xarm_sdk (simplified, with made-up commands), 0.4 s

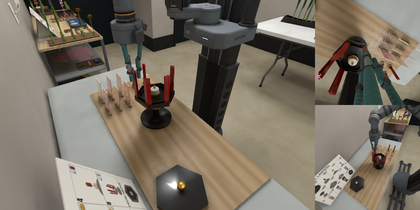R 580 159 256, 0 1 -100, 93 -36 -1, 24. Base. Camera 809 723 594, -39 -67 -63, -85 53 -3
arm.set_servo_cartesian([579.7, 158.9, 256.1, -179.7, -0.2, 69.1])
arm.set_gripper_position(157)
base.move(0.0, 0.0, 0.0)

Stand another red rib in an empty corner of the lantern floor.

arm.set_servo_cartesian([579.7, 158.9, 259.5, -179.8, -0.2, 69.1])
base.move(0.0, 0.1, 0.0)
